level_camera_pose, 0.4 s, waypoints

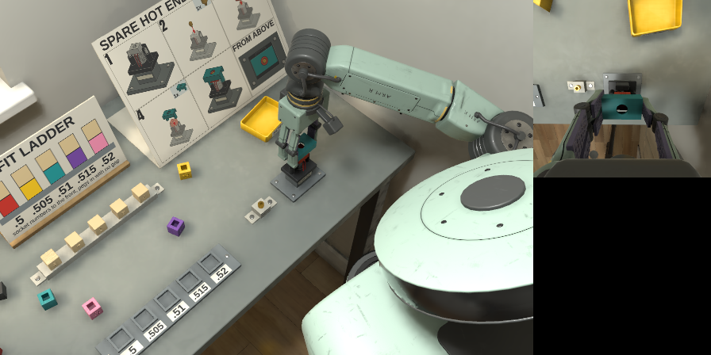R 67 1002 764, -1 100 0, 71 0 71, 56. Base. Camera 1919, 0 82 57, 100 0 0
R517751441499600500571500571056 B500500500

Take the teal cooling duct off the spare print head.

R525740439499600500571501571046
